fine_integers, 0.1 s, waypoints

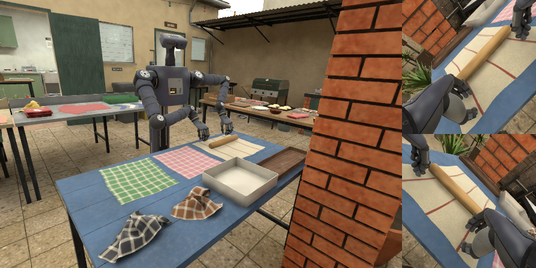R 345 80 36, 4 1 -100, 96 26 4, 30, tips 15 24 124, 21 70 125, 4 70 125, -12 71 122, -28 73 109. L 341 315 34, 4 0 -100, -98 19 -4, 31, tips 15 -24 124, 21 -70 126, 4 -70 126, -12 -71 122, -28 -73 109. Base. Camera 1330 -852 529, -70 64 -32, 67 74 4
34481,7993,3649,18907,24767,568,3043,1515,2422,12419,2094,6978,12520,409,6952,12536,-1243,7075,12175,-2762,7281,10936,34088,31486,3351,-19869,23984,-366,3095,1478,-2386,12442,2095,-6985,12557,405,-6977,12574,-1230,-7077,12201,-2768,-7285,10906,0,0,0

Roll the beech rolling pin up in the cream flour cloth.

34441,8084,2812,18948,24818,430,2995,1529,2390,12418,2091,7001,12518,409,6945,12540,-1246,7068,12178,-2750,7296,10933,34038,31565,2720,-20041,23820,-434,3112,1470,-2402,12492,2092,-7005,12561,406,-6919,12520,-1233,-7070,12205,-2762,-7269,10905,-6,0,-6
